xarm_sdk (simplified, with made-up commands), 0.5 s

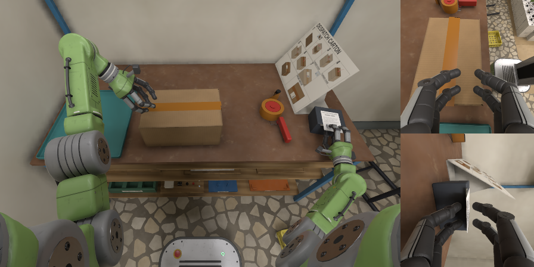R 573 -579 75, 97 -23 -7, 7 -1 100, 19, tips 18 -18 147, 18 18 147, -18 18 147, -18 -17 147. L 588 187 230, 2 -57 -82, -100 -3 0, 25, tips 18 21 147, 18 -20 146, -18 -20 147, -18 20 147. Base. Head 0 55. Camera 105 -1 726, 57 0 -82, 0 -100 0
right.set_servo_cartesian([573.4, -578.6, 75.3, 93.8, 0.4, 76.6])
right.set_gripper_position(129)
right.move_thumb(18.5, -17.7, 146.8)
right.move_index(18.4, 17.5, 146.7)
right.move_middle(-18.4, 17.8, 146.9)
right.move_ring(-18.4, -17.4, 146.7)
left.set_servo_cartesian([588.1, 186.6, 230.5, -179.8, -35.0, -88.3])
left.set_gripper_position(166)
left.move_thumb(18.5, 20.5, 146.7)
left.move_index(18.4, -20.1, 146.3)
left.move_middle(-18.4, -20.3, 146.6)
left.move_ring(-18.4, 20.2, 146.7)
base.move(0.0, 0.0, 0.0)
head.move(-0.1, 55.0)

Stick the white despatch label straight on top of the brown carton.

right.set_servo_cartesian([573.3, -578.4, 75.4, 93.8, 0.3, 76.6])
right.set_gripper_position(0)
right.move_thumb(18.5, -5.9, 146.9)
right.move_index(18.4, 8.0, 146.7)
right.move_middle(-18.4, 6.5, 146.9)
right.move_ring(-18.4, -7.9, 146.8)
left.set_servo_cartesian([588.5, 186.6, 230.2, -179.9, -35.0, -88.3])
left.move_thumb(18.5, 20.7, 146.7)
left.move_index(18.4, -20.2, 146.3)
left.move_middle(-18.4, -20.1, 146.3)
left.move_ring(-18.4, 20.4, 147.0)
base.move(-0.1, -0.1, 0.0)
